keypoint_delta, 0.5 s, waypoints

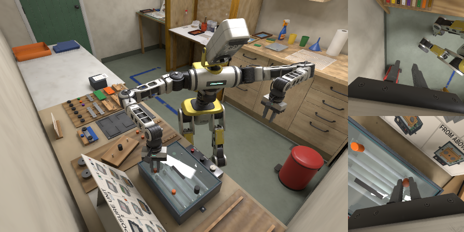R -79 792 562, 0 98 -18, -100 0 2, 17. L 514 686 821, -1 100 0, -53 0 85, 32. Base. Camera 888, 1 64 77, 100 -1 0

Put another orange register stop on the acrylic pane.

R500497499483500502516500502 L499500497501499501501499501 B500500500
